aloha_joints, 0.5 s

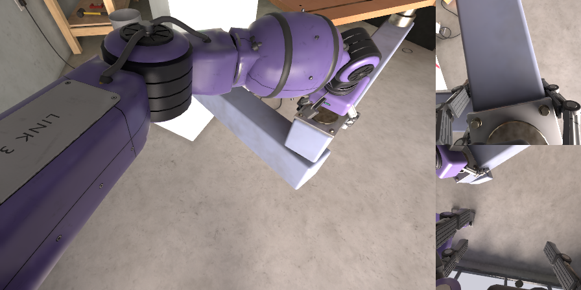R joints -42 99 101 91 104 -111 9, 456 -531 997, 0 0 -100, 0 -100 0, 128. L joints 126 7 -83 62 71 -61 38, 614 -375 730, 30 -34 -89, -77 -64 -1, 101. Torso joints 234. Camera 230 -11 1150, 60 -9 -79, -15 -99 0
[2.204, 0.123, -1.448, 1.089, 1.243, -1.063, 0.656, 0.79, -0.739, 1.733, 1.769, 1.591, 1.807, -1.931, 0.153, 1.00, 0.234]

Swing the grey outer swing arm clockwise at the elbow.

[2.178, 0.194, -1.443, 1.220, 1.237, -1.038, 0.638, 0.72, -0.738, 1.732, 1.769, 1.592, 1.806, -1.931, 0.153, 1.00, 0.234]
